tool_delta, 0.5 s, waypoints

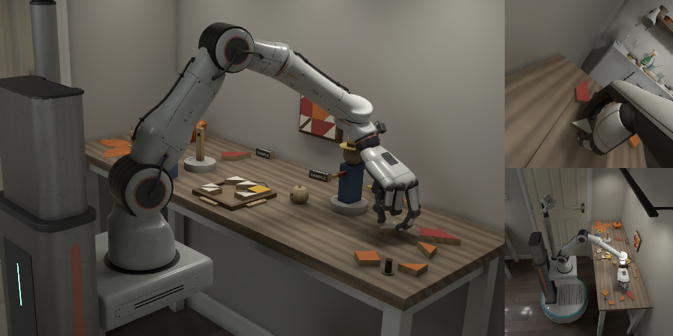R 377 663 1596, 0 100 0, 70 0 -71, 41, tips 21 35 176, 34 97 178, 9 97 177, -14 57 94, -30 56 85. Base. Camera 1499, 1 32 95, 100 -3 0

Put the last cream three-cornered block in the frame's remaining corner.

R500501511500500500466t500509499i499489500m500491500r500499500l501500499
